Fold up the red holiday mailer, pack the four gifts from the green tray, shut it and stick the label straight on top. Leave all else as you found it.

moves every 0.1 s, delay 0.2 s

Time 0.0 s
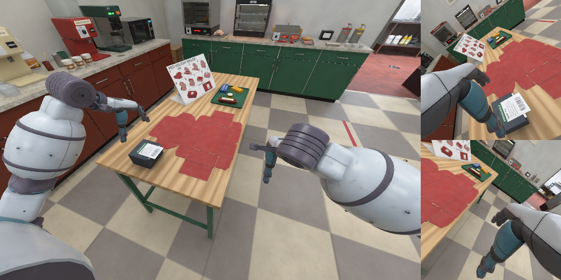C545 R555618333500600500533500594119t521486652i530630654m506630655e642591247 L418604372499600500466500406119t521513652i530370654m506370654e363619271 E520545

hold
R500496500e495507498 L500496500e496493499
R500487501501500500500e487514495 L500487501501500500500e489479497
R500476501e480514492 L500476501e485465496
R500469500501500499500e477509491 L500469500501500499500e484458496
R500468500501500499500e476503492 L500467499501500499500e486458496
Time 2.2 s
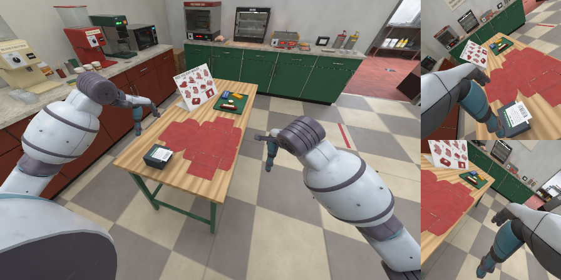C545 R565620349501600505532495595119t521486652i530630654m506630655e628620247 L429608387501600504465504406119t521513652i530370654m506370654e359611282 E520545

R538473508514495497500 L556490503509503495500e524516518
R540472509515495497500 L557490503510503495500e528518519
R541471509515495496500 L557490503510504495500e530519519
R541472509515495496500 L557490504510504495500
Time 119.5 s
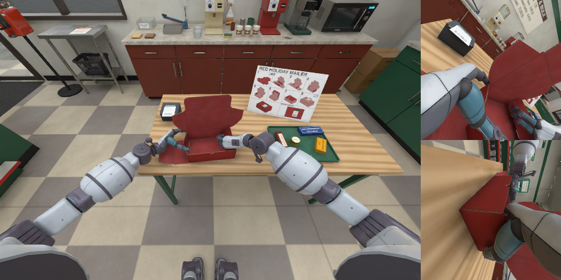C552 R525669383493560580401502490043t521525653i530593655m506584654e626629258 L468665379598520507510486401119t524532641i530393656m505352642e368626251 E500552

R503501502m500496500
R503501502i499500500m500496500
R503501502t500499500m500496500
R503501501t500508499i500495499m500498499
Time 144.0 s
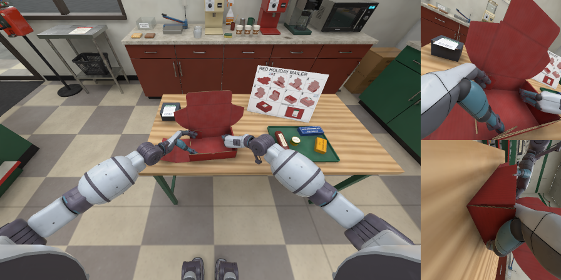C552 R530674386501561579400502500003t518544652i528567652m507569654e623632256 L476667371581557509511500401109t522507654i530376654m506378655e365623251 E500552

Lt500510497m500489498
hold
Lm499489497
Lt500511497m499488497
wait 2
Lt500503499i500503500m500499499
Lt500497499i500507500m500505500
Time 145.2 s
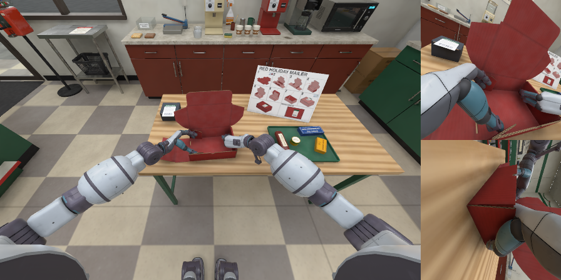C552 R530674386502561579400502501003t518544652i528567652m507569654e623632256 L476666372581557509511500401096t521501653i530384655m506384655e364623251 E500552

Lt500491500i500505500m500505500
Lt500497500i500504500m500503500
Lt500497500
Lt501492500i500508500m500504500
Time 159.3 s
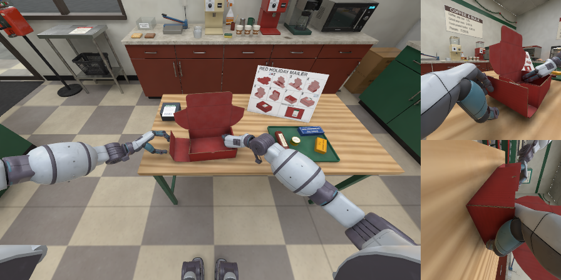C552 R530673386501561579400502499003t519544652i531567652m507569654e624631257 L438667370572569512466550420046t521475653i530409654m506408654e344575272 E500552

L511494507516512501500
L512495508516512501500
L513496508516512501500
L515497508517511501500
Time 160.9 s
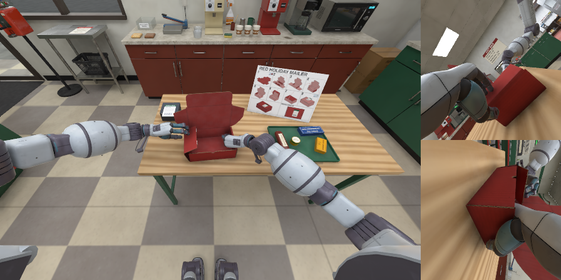C552 R530674386501561579400502500003t519544652i531567652m507569654e624631257 L462656381567566533427567514047t521475653i530408654m506408654e357578291 E500552

L513498499509494516500i500501500
L511500498509492516500
L510500498509491516500i500501500
L509504496509490516500
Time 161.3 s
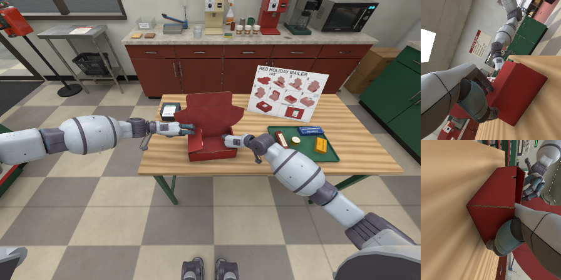C552 R530674386501561579400502500003t519544652i531567652m507569654e624631257 L468655381550572548414547518046t521475653i530409654m506408654e354571290 E500552

L508505496509490515500
L506508495509490515500
L505510495509489515500
L505512496510489514500i501499500
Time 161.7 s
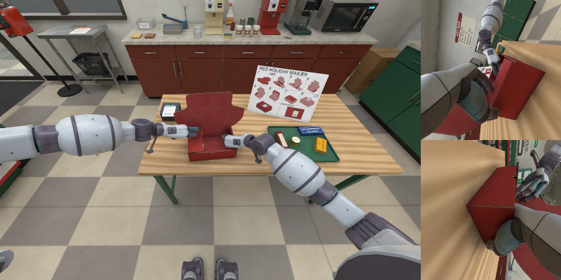C552 R530674386501561579400502500003t519544652i531567652m507569654e624631257 L470656381526573563404526510046t521475653i529410654m506408654e353567291 E500552

L504515496511489513500
L503515496510490510500
L503511497508492508500
L502507499505495505500
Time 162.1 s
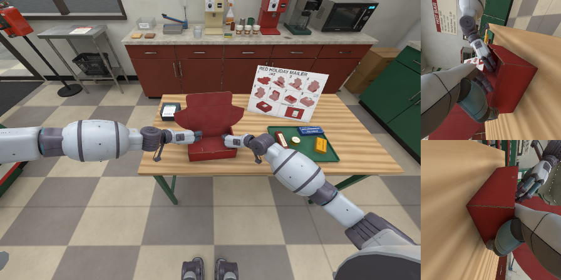C552 R530674386501561579400502500003t519544652i531567652m507569654e624631257 L471660379503566575400507498046t521475653i530409654m506408654e356571293 E500552

Li500500501
L499502501
L499502501
Li500501500
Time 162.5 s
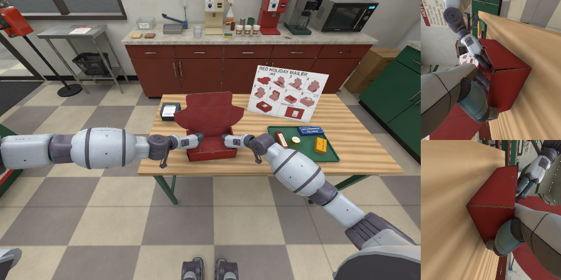C552 R530674386501561579400502500003t519544652i531567652m507569654e624631257 L471662378495561579400502492047t521475653i530408655m506408654e357574293 E500552

hold
hold
L500504502
L500507502500499501500i500502499
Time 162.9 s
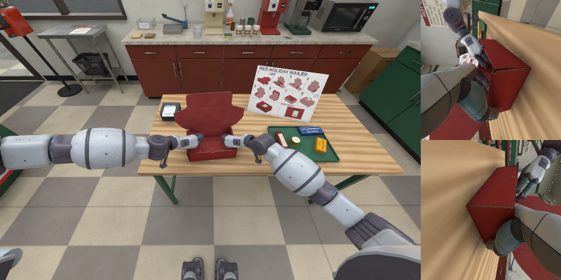C552 R530674386501561579400502500003t519544652i531567652m507569654e624631257 L471662378495561579400502492047t521475653i530408655m506408654e357574293 E500552

L500511503
L500513503501498502500
L500514503501498502500
L501514503501497502500
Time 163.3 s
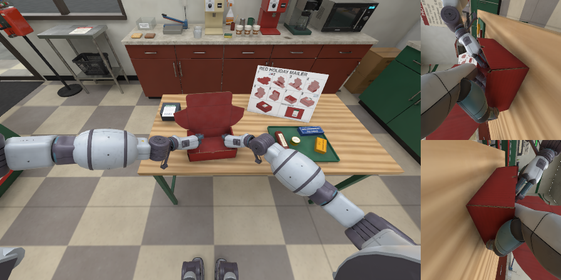C552 R530674386501561579400502500003t519544652i531567652m507569654e624631257 L471665379493561579400501491046t521475653i530409654m506408654e358576294 E500552

L501513503501497502500
L501512503
L500508503501499501500
hold
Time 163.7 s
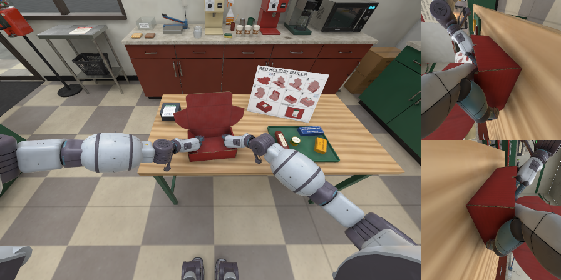C552 R530674386501561579400502500003t519544652i531567652m507569654e624631257 L471670380489559580401499487046t521475653i530409654m506408654e361580294 E500552

hold
hold
Li500499500
L499501501t500497500m500504500
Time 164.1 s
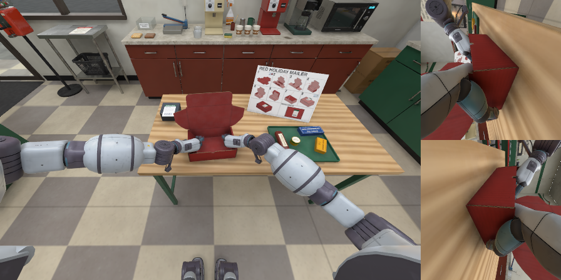C552 R530674386501561579400502500003t519544652i531567652m507569654e624631257 L471670380488559580401498487046t521475653i530409654m506408654e361581294 E500552

Lt500496500m500505500
L498501501
Lt500496500i500499500m500505500
L498501501m500505500
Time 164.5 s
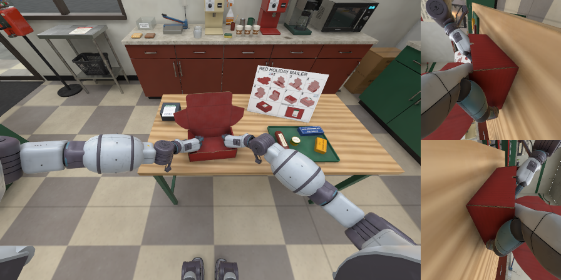C552 R530674386501561579400502500003t519544652i531567652m507569654e624631257 L471670380489559580401498487042t521472653i530407654m506413654e361581294 E500552

L497501501500501500500t500497500m500505500
L497500501t500497500m500505500
L496500501t500497500i500500501m499500500
L497500501t500497500i500500501m500500499
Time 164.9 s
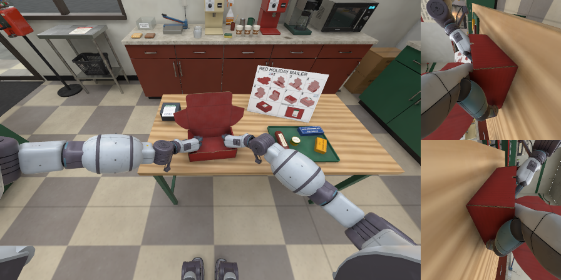C552 R530674386501561579400502500003t519544652i531567652m507569654e624631257 L470670380489559580401498488037t522469653i530406654m506417655e360581293 E500552

L496501501500501501500t500497500i501500500m500500499
L497501502t500497500i500501499
L496501502t500497500m500501500
L497501501499500500500i500501500m500501500
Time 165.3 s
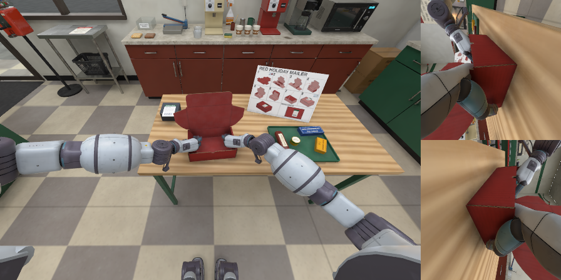C552 R530674386501561579400502500003t519544652i531567652m507569654e624631257 L469670380490559580401498489035t522465653i530404655m506416654e359580293 E500552

L496500501t500498500i500500501m500501500
L496500501t499498500i500501500m500501500
L496501501500500500500i500501500
L496501501500501500500t500498500
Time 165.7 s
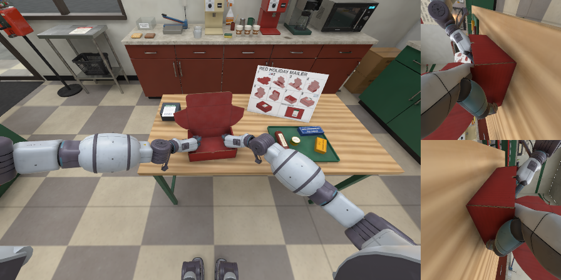C552 R530674386501561579400502500003t519544652i531567652m507569654e624631257 L468670380490559580401498489034t522463653i530403655m506414655e359579293 E500552

Lt500498500
L496501502i500501499
Lt500498500m500503499
Li500501500
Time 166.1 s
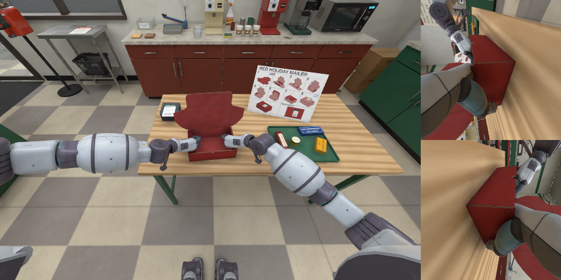C552 R530674386501561579400502500003t519544652i531567652m507569654e624631257 L468669380491559580400498491033t521461653i530402655m506413656e358579292 E500552

Lt500498500i500501500m500503499
Li500501500
Lt500498500i500501500
Li500501500m500503499
Li500501500
Lt500499500i500501500
Lt500499500m500502499
hold
Lt499499500
Lt499499500i500501500
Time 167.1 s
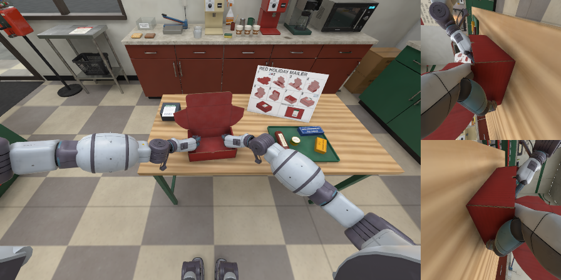C552 R530674386501561579400502500003t519544652i531567652m507569654e624631257 L467669380491559580400498490030t521456653i530401655m506411655e358579292 E500552

L499501501m501502499
Lt500498500
Li500501500
L500501501m500501500
Lt500499501i500501500
L500500501
Lt500498500
Lt500496500
L500501501t500500499i500501500m500502499
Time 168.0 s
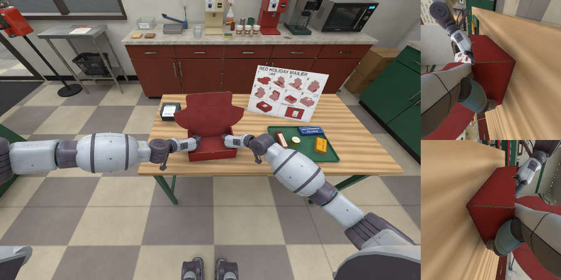C552 R530674386501561579400502500003t519544652i531567652m507569654e624631257 L467669380491559580400498490029t521454654i530400655m506411655e358578292 E500552

Lt501487495i500509499m500506498
Lt503474489i500519497m500511496
Lt504465483i499525495m500514495
Lt504470486i499519497m500511497
Lt504470486i500516497m501510497
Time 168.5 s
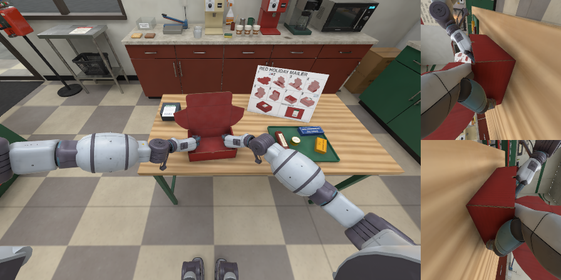C552 R530674386501561579400502500003t519544652i531567652m507569654e624631256 L467669380490559580401498490018t522450652i530407654m506415653e358578292 E500552

Lt505470485i500515497m501510497
hold
hold
hold
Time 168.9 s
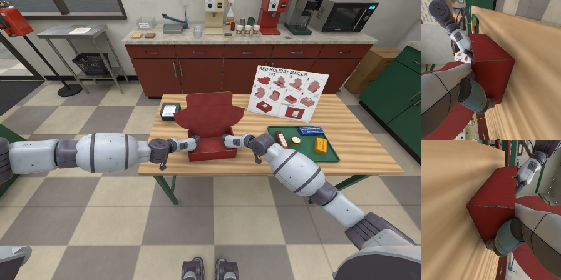C552 R530674386501561579400502500003t519544652i531567652m507569654e624631256 L467669380490559580401497490014t521448651i530411654m506416653e358578292 E500552

hold
L504502500
L504505500
L504508500
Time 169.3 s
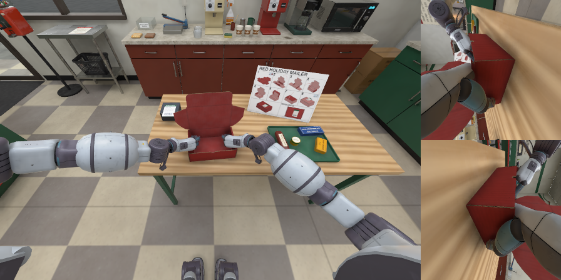C552 R530674386501561579400502500003t519544652i531567652m507569654e624631257 L467670380490559580401497489014t521448651i530411654m506416653e358578292 E500552

L503511500
L503514500
L503517500t506471486i500512497m500508497
L503519500
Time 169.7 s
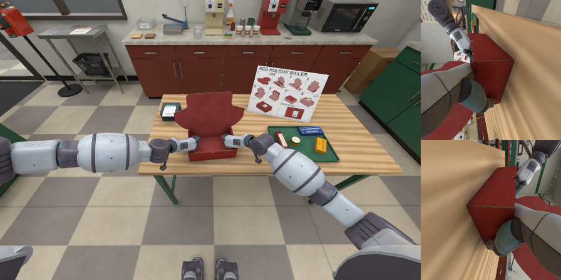C552 R530674387501561579400502500003t519544652i531567652m507569654e624631258 L467671381489560579401498488011t519447651i530414653m506418653e359579293 E500552

L503520501
L503520502
hold
hold
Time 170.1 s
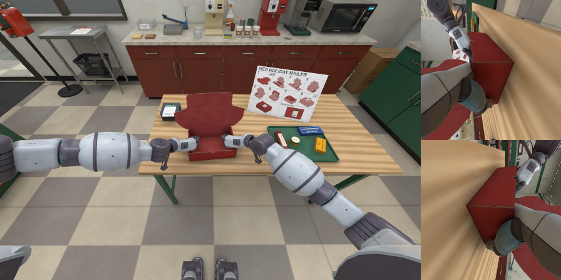C552 R530674387501561579400502500003t519544652i531567652m507569654e624632258 L467672381488563576401498487005t514447650i530421652m506421652e359578295 E500552

hold
hold
L503515502
L502513502
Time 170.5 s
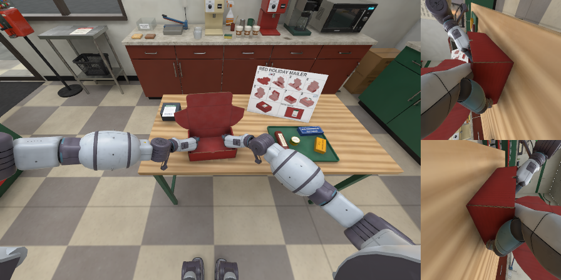C552 R530674387501561579400502500003t519544652i531567652m507569654e624632258 L467672381488563576401496487004t514447650i530422651m506422651e360577296 E500552

L502511502
L502508502507505499500i500503499
L502506502
L502505502
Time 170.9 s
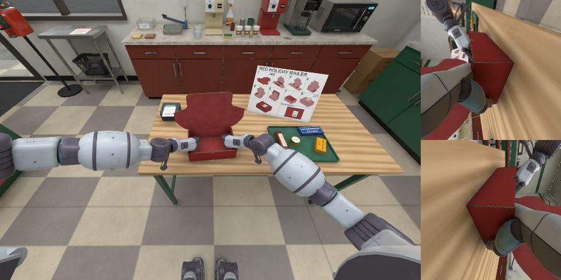C552 R530674386501561579400502500003t519544652i531567652m507569654e624632257 L466672380488564576401497487004t515446650i530422651m506422652e359577294 E500552

L502505502
hold
Lm500503499
Lt508468486i500507499m500507499
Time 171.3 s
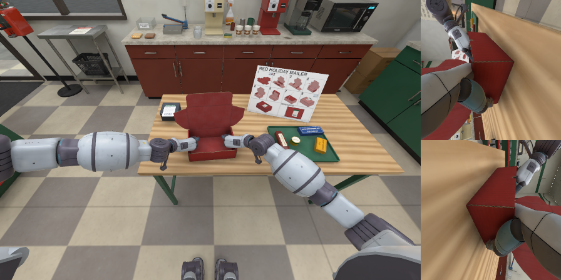C552 R530673386501561579400502500003t519544652i531567652m507569654e624632257 L466671380488562578401497487004t517446650i530422651m506422652e359578294 E500552

hold
Li500507498
hold
Lm501507497
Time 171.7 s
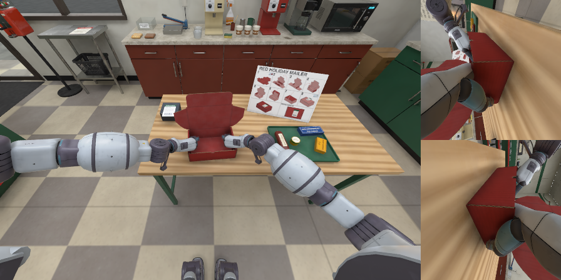C552 R530674386501561579400502500003t519544652i531567652m507568654e624632257 L466671380488561578401497488003t518446651i530422652m506422653e359578293 E500552

hold
L503507502504503499500
L503508502503501499500m500507497
L504509502503500499500t507469485
L504510502t508469485
L504512502503501500500
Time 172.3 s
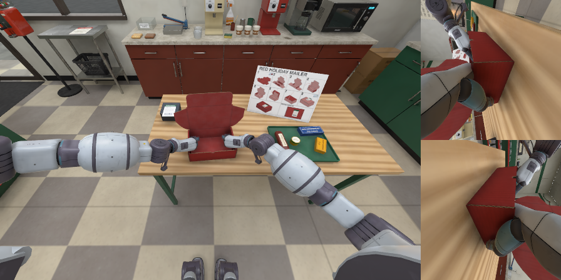C552 R530674386501561579400502500003t519544652i531567652m507568654e624632257 L466671380487561578401497485003t517445651i530422652m506421652e359579293 E500552

L504514502e504513498
L504515502e504513497
L504516502e504515497
L504517502e504516496
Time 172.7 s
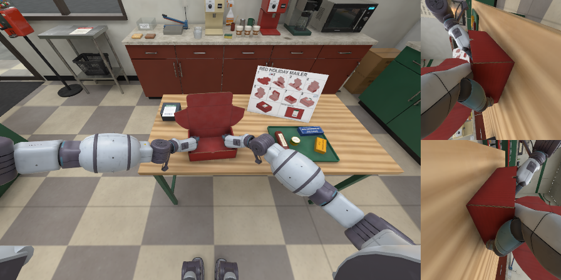C552 R530674387501561579400502500003t519544652i531567652m507568654e624632257 L467671381487561578401498485003t517445651i530422652m506422652e359579294 E500552

Lm500507498e503516496
hold
hold
Lt509474488i500502499m500505498
L503517503t509479491i500499500m500504499
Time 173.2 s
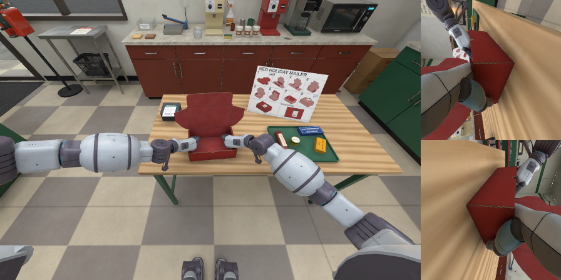C552 R530674387501561579400502500003t519544652i531567652m507568654e624632258 L467672381487562577401498484003t515446651i530422652m506421653e360579294 E500552

Lt509482493i500497501m500503500
L502517503505503501500t509484494i500496501m501502500
L502517503t508485495i500496501m501501500
L501517503506504501500t508485495i500497501
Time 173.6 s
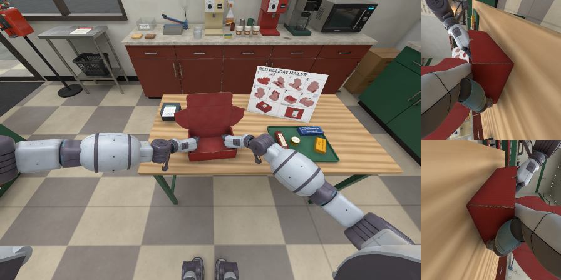C552 R530674387501561579400502500003t519544652i531567652m507569654e623632257 L467673381487563576401498484006t515447652i530419652m506422653e360579294 E500552

L501517503t508486496i500497501
L500517503
L500517503t507486496
L499517503508503501500i500499500m500499500
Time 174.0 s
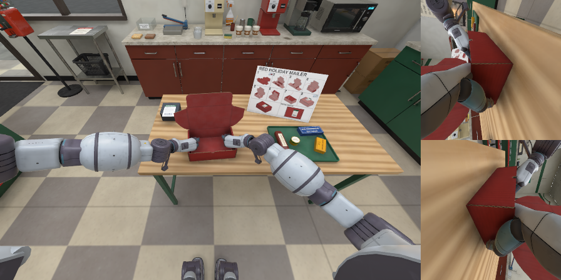C552 R530674387501561579400502500003t519544652i531567652m507569654e623632257 L467673381488564576401498486010t516449652i530416653m506422653e360579295 E500552

hold
Lt506486495
hold
Li500499500
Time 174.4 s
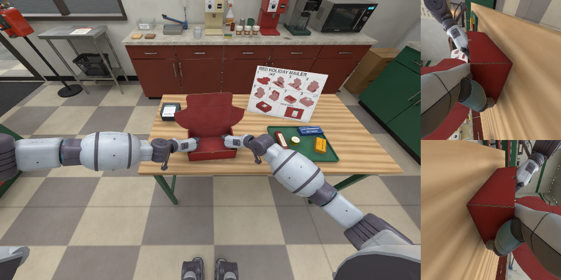C552 R530674386502561579400502501003t519544652i531567652m507568654e623632257 L467673381488563577401497487010t518449653i530415653m506421653e360578295 E500552

Lt505487496
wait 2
R500502503500500500500 L500502503500500500500
hold
Lt504487496i500502500m500503500
R499503501 L501505499505502500500t501489496m500505499
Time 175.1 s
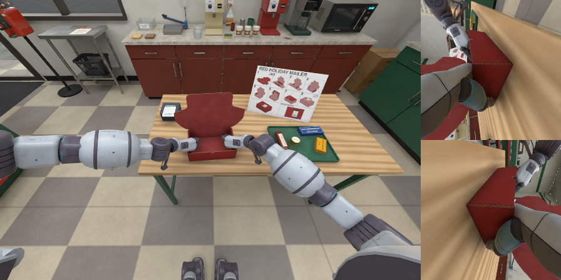C552 R530673385502562579400502501003t520544652i531567652m507568654e623632255 L466672381486566573401496485009t521446652i530414653m506419653e360575296 E500552

hold
R500500500500500500500
Lt499489496
R500501500
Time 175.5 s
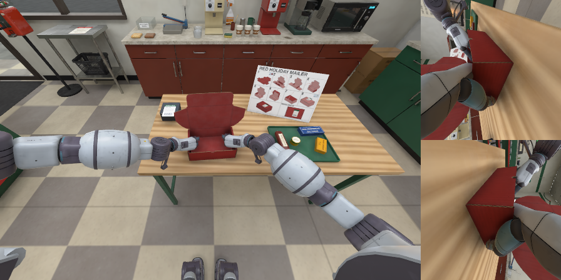C552 R530673386502561579400502501003t520544652i531567652m507568654e623632256 L466672381487564576401496486007t522446652i530416653m506420654e360577295 E500552

Li500501500m500506498
hold
R500500500500500500500
hold
hold
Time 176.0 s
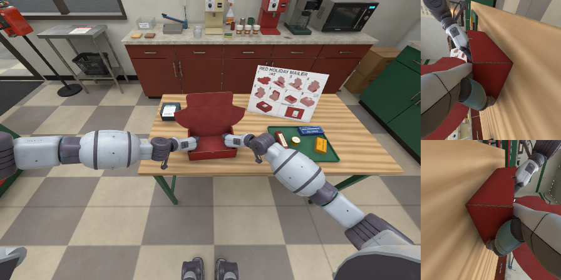C552 R530672386502561579400502501003t520544652i531567652m507569654e624632256 L466672381487564576401496486007t521446652i530417653m506420654e360577295 E500552

Lt499489496
hold
Rt503525491i498489495m500491496 Lt499492498m500504499
Rt501507498i499497499m500497499 L501504499t500498499m500501500
Rt500499500i501500500m500501500 Lt500501500m500499500
Ri501501500 Li500499500
Rm500501500 Li500498500m500499500
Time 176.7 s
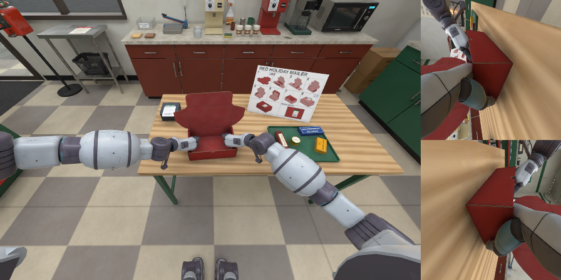C552 R530672386502561579400502501006t520542653i531568653m507569655e624632256 L467672381487564576401496486008t521447653i530417653m506420654e360577295 E500552

Rt500500499i500501500m500501500 Lt500500499m500498500
Rt500498500i500503500m500503500 Lt500503499i500496500m500496500
Rt501494500i500510501m500510500 Lt500511500i500492501m500493500
Rt501490500i500517501m500512499 Lt500521500i500488501m500490500
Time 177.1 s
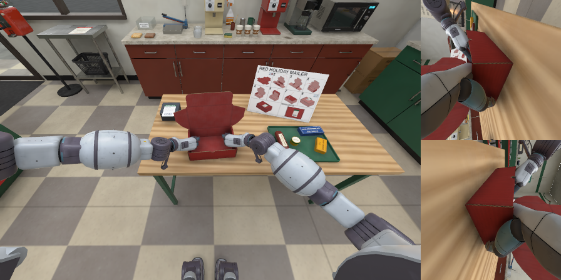C552 R530672386502561579400502501009t520541652i532570653m507571655e624632256 L467673381488564576401497487012t521449652i530414653m506417654e360577295 E500552

Rt501488500i499517501m499513499 Lt500523501i500486501m500489500
Rt501489500i499514501m499512500 Lt501518500i500489500m500491500
Rt501490501i499512501m499511501 Li500494500m500495500
Rt500490501i499511501m500511501 Li500499500m500499500
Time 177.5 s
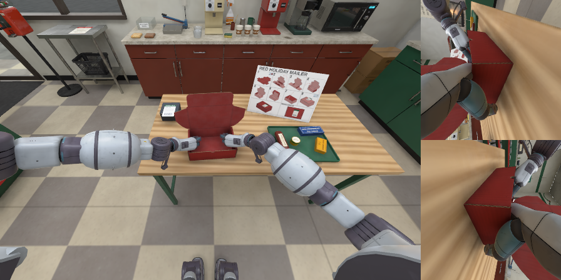C552 R530672386502561579400502501038t521529653i531588654m506586654e624632256 L467673381487564575401497486048t521471653i530400654m506405654e360577295 E500552

Rt500489500i499511500m500511500 Li500501500m500502500
Rt500489500i499511500m500512500 Li500502500m500503500
Rt500488500i500512500m500512500 Li500503500m500503500
Ri500507500m500508500 Li500503500m500503500
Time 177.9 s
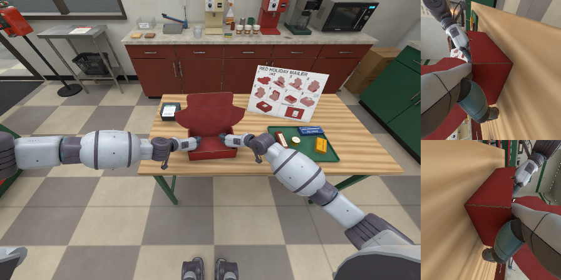C552 R530672386502561579400502501064t521517653i530602655m506600655e624632256 L467673381487564575401497486053t522475653i530399654m506405654e360577295 E500552

Ri500503500 Li500503500
R500501500i500499500 Li500503500
Li500503500
Li500503500
Li500503500
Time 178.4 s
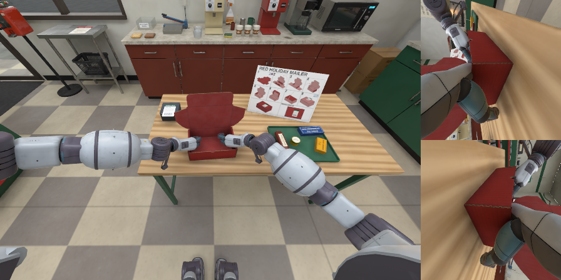C552 R530672386502561579400502501079t521508653i530608655m506608655e624632256 L467673381487565575401497486049t522475653i530404654m506408654e360577295 E500552

Li500503500
Li500503500
Li500503500
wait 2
R499502498500499500500 L500502498503501500500
R498503496500498500500 L501500497505502500500
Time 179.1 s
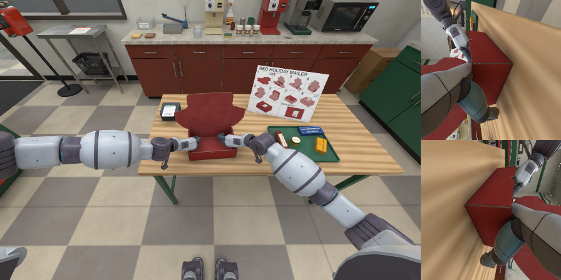C552 R530672386502561579400502501079t521508653i530608655m506608655e624632256 L467673381487565575401497486046t522475653i530409654m506408654e360577295 E500552

R499501495501497500500 L501499496506502500500
R500496496501497501500 L502497495507502500500
R501494496502497501500 L502495495506503499500
R500493495501497500500 L502492495
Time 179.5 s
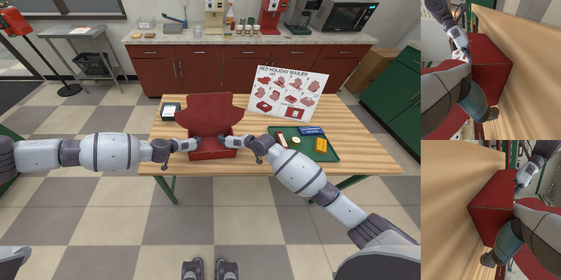C553 R530672385499560580400502498079t521508653i530608655m506608655e626630256 L468672380489561579401497488046t522475653i530409654m506408654e359579292 E500552

R500488495498498500500 L501481495498502499500
R500479495495498500500 L501468493493502499500
R501467494490498501500 L499456493488501498500e490452507
R502458492487499501500 L498452490485501497500e489449505
